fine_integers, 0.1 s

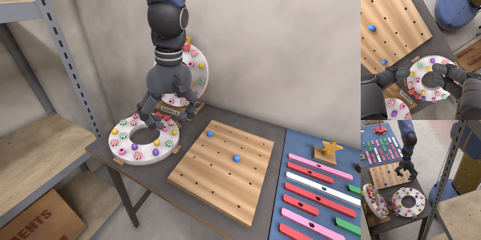R 696 55 951, 0 3 -100, -71 70 2, 45, tips 0 -35 159, 15 33 160, -15 33 160. Base. Camera 366 -138 1263, 70 34 -62, 43 -90 -1
69624,5512,95105,-12038,28890,351,4483,0,-3452,15863,1517,3284,16037,-1517,3279,16026,0,0,0

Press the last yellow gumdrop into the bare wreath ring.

69777,1032,95092,-12060,28950,246,4528,0,-3415,15874,1517,3294,16027,-1517,3290,16017,0,2,-3
